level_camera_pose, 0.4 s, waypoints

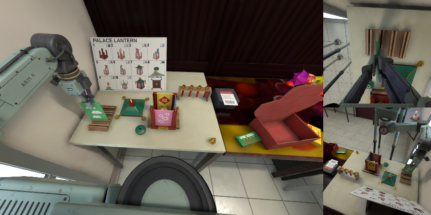R -321 401 342, 0 100 -6, 0 6 100, 3. Base. Camera 546, 0 78 63, 100 0 0
R420600335500600494500506600003 B500500500

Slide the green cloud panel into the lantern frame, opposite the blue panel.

R438581336505600498455504589000
